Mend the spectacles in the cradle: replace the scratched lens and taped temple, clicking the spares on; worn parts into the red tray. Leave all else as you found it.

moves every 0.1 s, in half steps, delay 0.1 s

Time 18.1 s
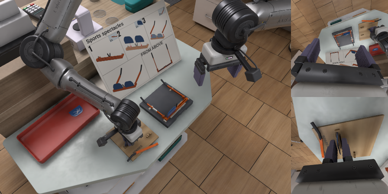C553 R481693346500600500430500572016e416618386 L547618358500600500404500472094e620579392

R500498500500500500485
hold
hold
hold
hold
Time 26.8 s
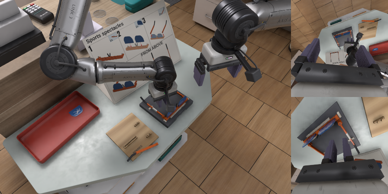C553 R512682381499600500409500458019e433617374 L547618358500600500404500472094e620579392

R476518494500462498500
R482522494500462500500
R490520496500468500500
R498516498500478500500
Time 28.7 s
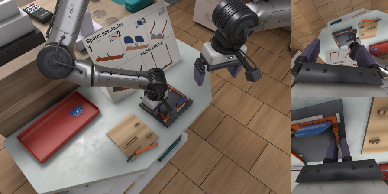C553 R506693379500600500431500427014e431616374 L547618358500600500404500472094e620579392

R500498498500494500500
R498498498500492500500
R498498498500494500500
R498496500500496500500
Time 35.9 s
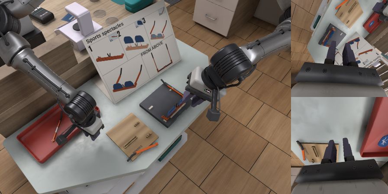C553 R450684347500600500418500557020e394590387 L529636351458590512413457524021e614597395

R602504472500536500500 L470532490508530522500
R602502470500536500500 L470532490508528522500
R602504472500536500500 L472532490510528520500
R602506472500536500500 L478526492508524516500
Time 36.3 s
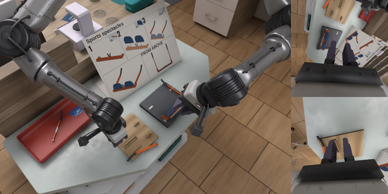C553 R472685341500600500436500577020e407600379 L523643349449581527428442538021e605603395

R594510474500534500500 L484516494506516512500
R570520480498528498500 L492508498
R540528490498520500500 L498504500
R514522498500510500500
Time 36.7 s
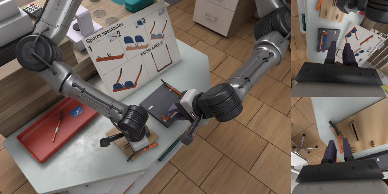C553 R489688336500600500455500589020e422608373 L520646348446577536436436542021e597605393

hold
hold
R498500500
R500504500500500500496
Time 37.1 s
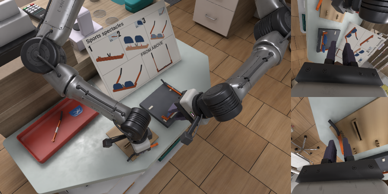C553 R490690336500600500458500591020e425610372 L520646348446577535436436542021e597605394

R500518502e508502498
R502534502500502500500
R502536502
R502530502
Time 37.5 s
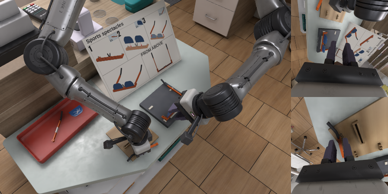C553 R490695336500600500459500591017e427611372 L520646348446577535436436542021e597605394

R500516500
hold
hold
R500500500500500500484
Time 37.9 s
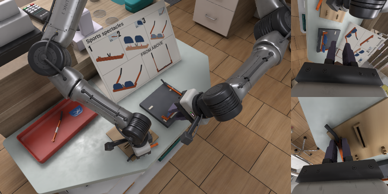C553 R490698336500600500459500591016e428613373 L520646348446577535436436542021e597605394

hold
hold
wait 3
R500486500 L490514508
R500470500 L480530516500502500500
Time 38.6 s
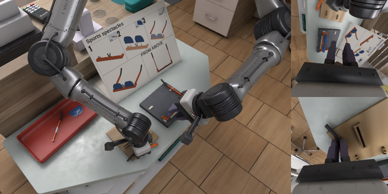C553 R490698336500600500459500591008e428613373 L520646348446577535436436542021e597605394

R502450502498498500500 L468544522
R504444506494496498500 L466546522
R508450508486490492500 L472540518
R510462508478484488500 L482528514e490508502
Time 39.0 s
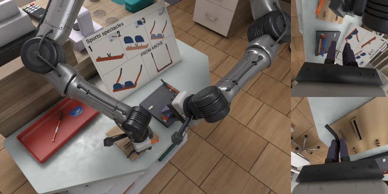C553 R491689337501600498457502590008e424609372 L514654352447577536437436543021e593609395

R512470508474480484500 L490514508
R516470508474480482500
R516470508474480482500
R516470510476480480500
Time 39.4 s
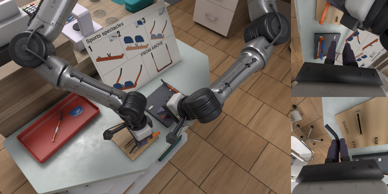C553 R493681338512598481447522582008e417606375 L512658353447577536437436543021e592610396

R516472512476480480500
R516470512476480478500
R514470512476478478500
R516468512478478478500
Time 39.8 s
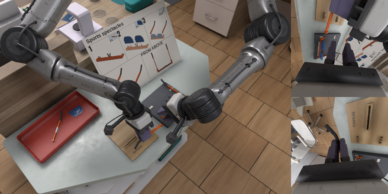C553 R496675341529590468441544568008e410605379 L512658353447577536437436543021e592610396

R516468514480480476500
R516468514480480474500
R516470514480480474500
R514470514482480476500
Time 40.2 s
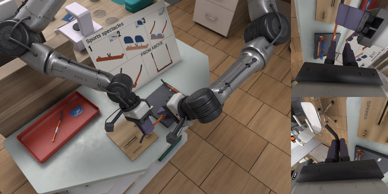C553 R500668343549578461441563551008e404603384 L512658353447577536436436543021e592610396

R512474512486484480500
R508482508490488486500
R506492504496494492500
hold
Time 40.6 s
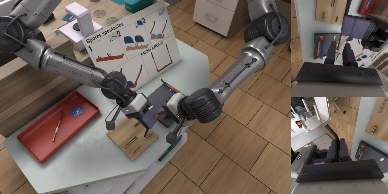C553 R502663346564565460446576536008e401602388 L512658353447577536437436543021e592610396

hold
hold
L490514506502500504492
L480526512504500506500
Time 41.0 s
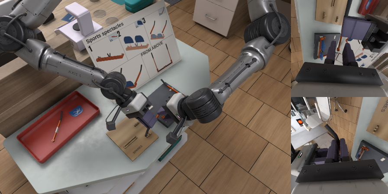C553 R503663346565564460447577536008e401602388 L512658353447577536437436543021e592610396

L478530516
L482522512500500502500
L492512506
hold
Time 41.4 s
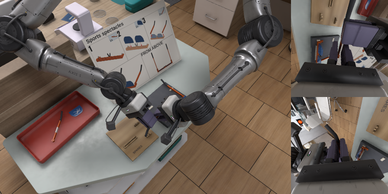C553 R503663346565564460447577536008e401602388 L508664356444574537439433542013e589614397

hold
L500500500500500500487
hold
hold
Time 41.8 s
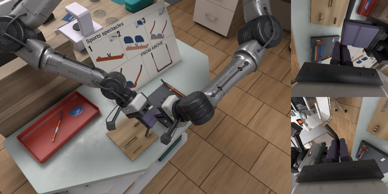C553 R503663346565564460447577536008e401602388 L508664356444574537439433542004e588614398

hold
hold
hold
R500500500500500500517
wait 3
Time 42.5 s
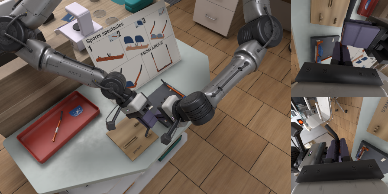C553 R503663346565564459447577536014e401603388 L508664356444574537439433542003e588614398

hold
hold
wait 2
R484484510
R466468520 L500500500500502500500
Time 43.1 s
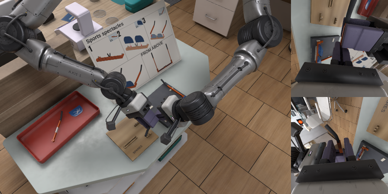C553 R503663346565564460447577536025e401602388 L508664356444574537439433542003e588614398

R450454528 L498502504498510498500
R446448532 L500506510496520494500
R454454528 L504508514492528490500
R468468520 L504510516490532488500
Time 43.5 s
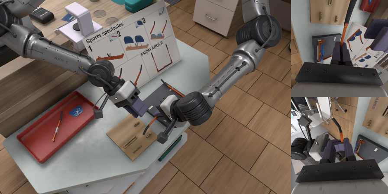C553 R492653352565564459447577536025e392593393 L508665358450577541441436549003e587613397

R486484510 L502510516490534490500
L504510516488536490500
L504510516488536490500
L504510516488536490500
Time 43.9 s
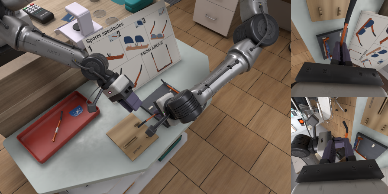C553 R489650354565564459447577536025e388588396 L509667361467583544451445568003e583611395

L502510516488534492500
L502508516486536494500
L504508514486536496500
L504510514486536496500e496486492
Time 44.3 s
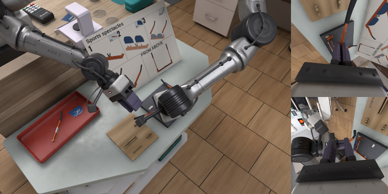C553 R490650354565564460447577536025e388588396 L509669364483589542469454583003e580609394

L502510514486534496500
L500508514484534496500
L502510514484534498500
L502510514486536500500
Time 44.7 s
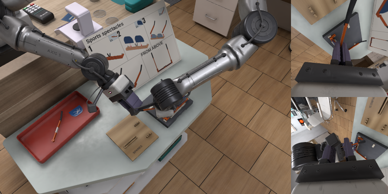C553 R490650354565564460447577536025e388588396 L510671367495593535490464593003e579607392

L502510512486536500500
L500508512484534500500
L500508512484534502500
L500510514486534504500
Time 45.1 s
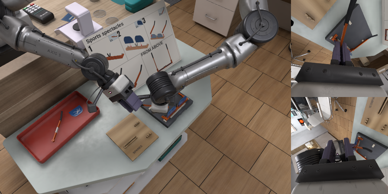C553 R490650354565564460447577536025e388588396 L510673370502597525514475596003e580606392

L500510512486536504500
L500508512486536504500
L498508512486534506500
L498510512488534506500
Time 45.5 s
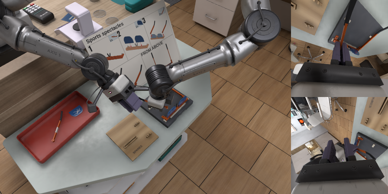C553 R490650354565564460447577536025e388588396 L510675372505599514539486591003e582605392

L498512510488536508500e510494498
L498514510488534508500e510494498
L498516508488530508500
L498520510490526508500
